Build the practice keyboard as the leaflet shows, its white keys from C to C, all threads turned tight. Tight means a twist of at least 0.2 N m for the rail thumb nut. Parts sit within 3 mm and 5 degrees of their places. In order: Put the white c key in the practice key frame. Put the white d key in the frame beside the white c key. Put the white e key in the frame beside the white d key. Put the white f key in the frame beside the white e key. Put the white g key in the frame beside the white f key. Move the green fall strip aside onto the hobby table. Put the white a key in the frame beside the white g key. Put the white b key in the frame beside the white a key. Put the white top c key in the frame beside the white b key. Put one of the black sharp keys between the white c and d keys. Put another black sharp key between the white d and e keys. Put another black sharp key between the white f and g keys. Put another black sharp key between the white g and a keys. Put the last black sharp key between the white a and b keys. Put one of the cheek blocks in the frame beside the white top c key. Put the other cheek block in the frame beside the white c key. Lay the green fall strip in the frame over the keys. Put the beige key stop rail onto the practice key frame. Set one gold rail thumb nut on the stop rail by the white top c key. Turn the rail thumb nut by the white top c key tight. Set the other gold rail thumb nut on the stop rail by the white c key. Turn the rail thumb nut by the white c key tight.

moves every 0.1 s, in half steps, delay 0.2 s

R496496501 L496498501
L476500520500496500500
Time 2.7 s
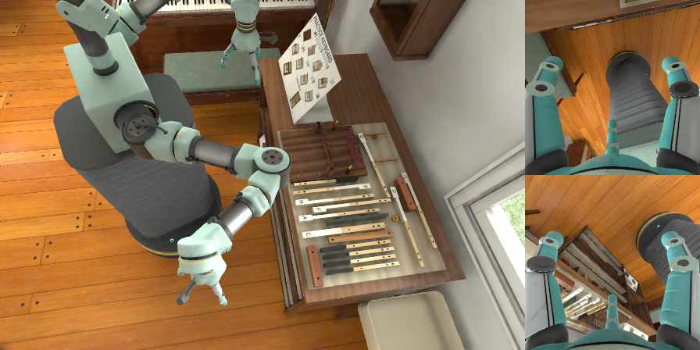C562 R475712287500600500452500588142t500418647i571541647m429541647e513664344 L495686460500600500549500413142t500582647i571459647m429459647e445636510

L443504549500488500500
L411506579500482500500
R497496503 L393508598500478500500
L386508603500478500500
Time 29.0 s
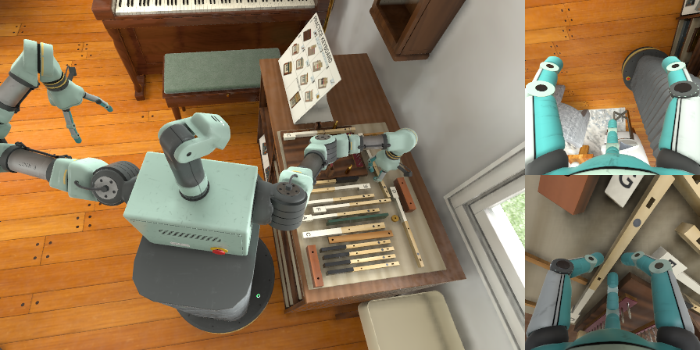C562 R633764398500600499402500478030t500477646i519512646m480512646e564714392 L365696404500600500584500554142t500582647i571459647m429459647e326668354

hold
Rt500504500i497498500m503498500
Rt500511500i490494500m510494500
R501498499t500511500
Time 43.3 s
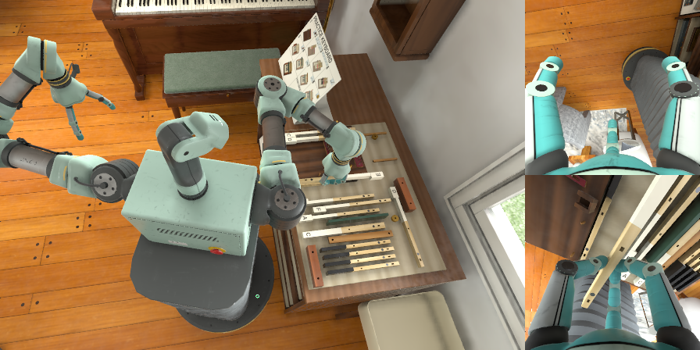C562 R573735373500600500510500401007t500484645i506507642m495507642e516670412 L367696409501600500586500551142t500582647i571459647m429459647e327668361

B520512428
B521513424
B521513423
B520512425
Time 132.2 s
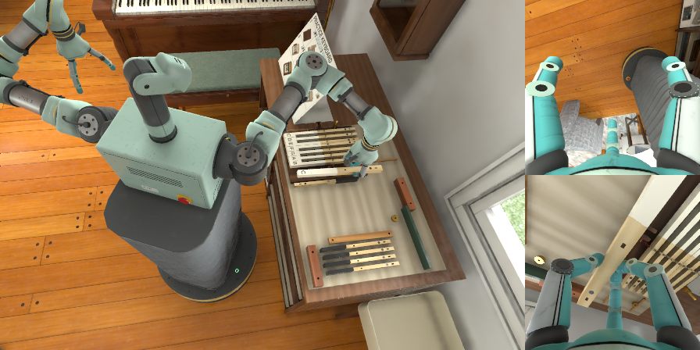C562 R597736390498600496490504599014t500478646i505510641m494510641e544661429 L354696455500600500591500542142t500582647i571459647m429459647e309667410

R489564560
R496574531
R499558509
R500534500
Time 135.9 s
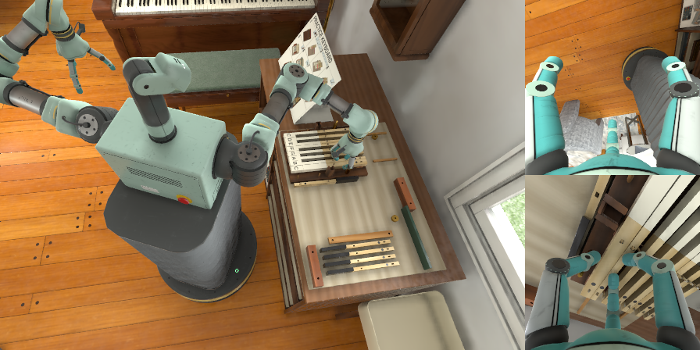C562 R595753406499600495485505599036t500472647i521514645m480513645e533678435 L354696455500600500591500542142t500582647i571459647m429459647e309667410

Ri505502501m491502502
Rm491502502
Ri504501501
Ri503501501m492503502
R499480497i502501501
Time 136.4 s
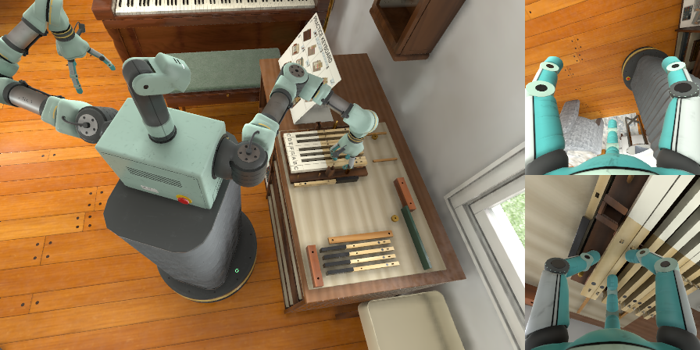C562 R595753406499600495485504599043t500471647i527515647m475514646e533678435 L354696455500600500591500542142t500582647i571459647m429459647e309667411

R501436496
R502410487500516500500t500505500i495498500m503499501
R499414473503542499500m507498499
R498442456503570499500t500505500i494497499m508497499
R499472447504588498500t500504500i494497499m507497499
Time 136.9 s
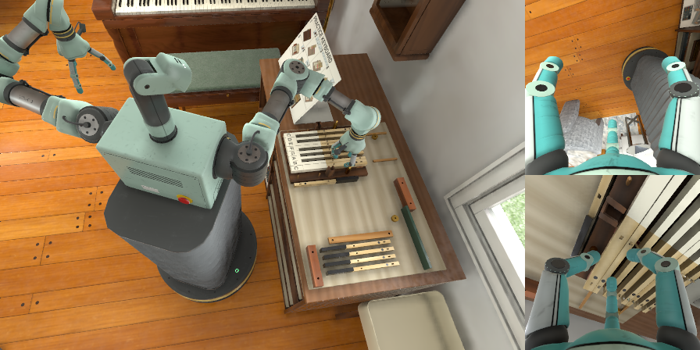C562 R595746406499600495486504599047t500472647i528515647m470516648e533672435 L355696455500600500591500542142t500582647i571459647m429459647e309667411

R500492442504596498500t500501500i498499499m502499499e525520490
R502506439504598498500t500505498i493496497m507496497e527530489
R501512441504594498500t500501500i498499500m502499500e528536487
R500514445502588497500t500504499i496498499m505497499e521538490
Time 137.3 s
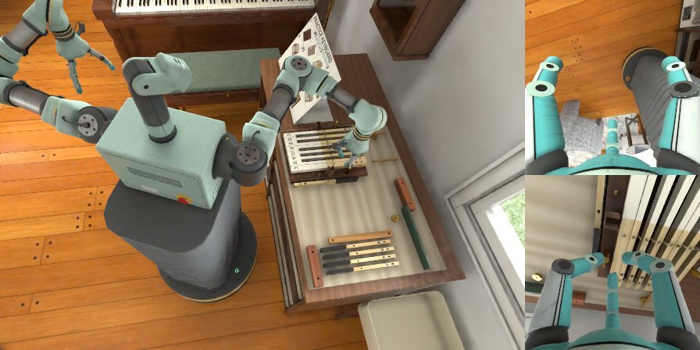C562 R594739399499600498527503596032t500477647i521512646m479512647e536670434 L354696455500600500591500542142t500582647i571459647m429459647e309667410

R499512454502574497500t500507498i492496497m509495497e515538491
R499508468501554498500t500498501i501501501m499500501e508528495
R499504480501536498500
R500502488
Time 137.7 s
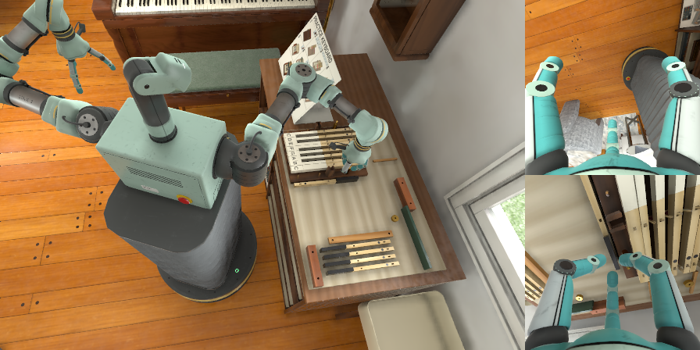C562 R594741390500600500569500573020t500482645i516509645m484509645e539675432 L354696455500600500591500542142t500582647i571459647m429459647e309667410

hold
Rm499501500
hold
hold
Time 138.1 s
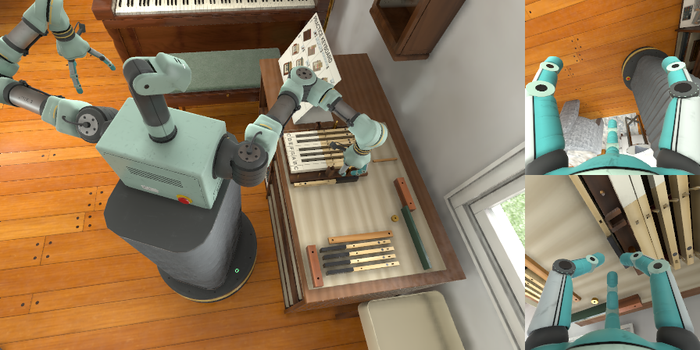C562 R594742388500600500579500561027t500478647i518511646m481510647e540678432 L354696455500600500591500542142t500582647i571459647m429459647e309667410

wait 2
R501542498
R501580498
R501600498
R501588498
R501566498
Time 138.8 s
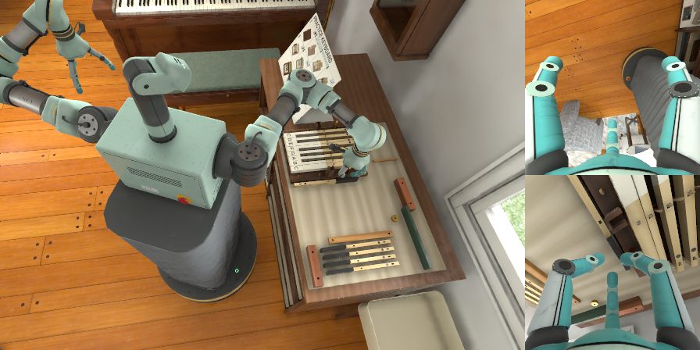C562 R594747388500600500579500561028t500478647i519511646m481511646e540682432 L354696455500600500591500542142t500582647i571459647m429459647e309667410

R499544497
R499526497
hold
hold
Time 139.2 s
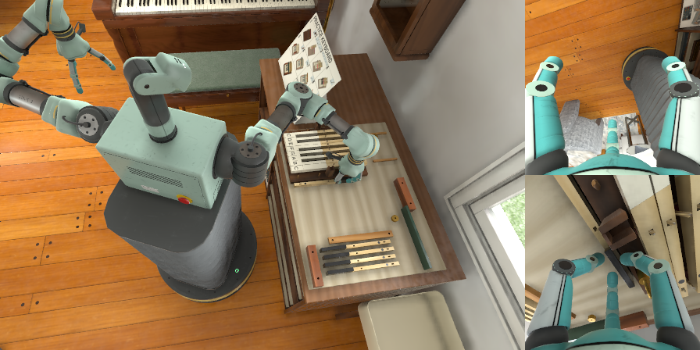C562 R594759388500600500579500561028t500478647i519511646m481511646e539693430 L355696455500600500591500542142t500582647i571459647m429459647e309667410

hold
Rt500506499i497498500m504498500
Rt500506500
Rt500505500i497498500m504498500
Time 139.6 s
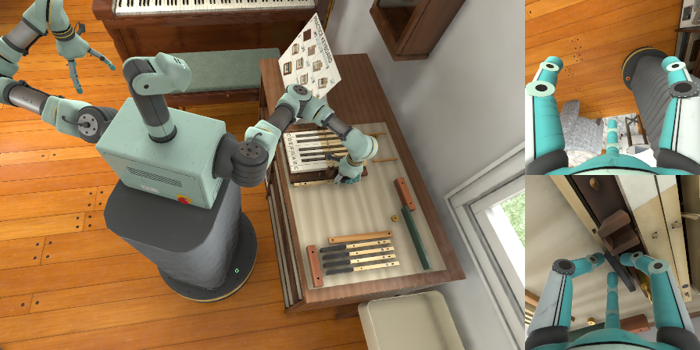C562 R594760388500600500579500561028t500478647i518511646m481511646e539695430 L354696455500600500591500542142t500582647i571459647m429459647e309667410

Rt500504500i497498500m504497500
Ri497498501m504497500
Rt500501499i499500500m501499499
Rt500504498i496497498m504498498
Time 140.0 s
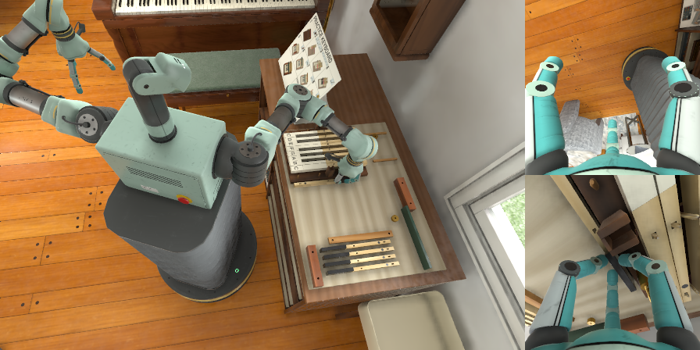C562 R594760388500600500579499561018t500484647i516509646m486508647e539695430 L354696455500600500591500542142t500582647i571459647m429459647e309667410

Ri495497497m504498497
Rt500504498m504498498
hold
hold
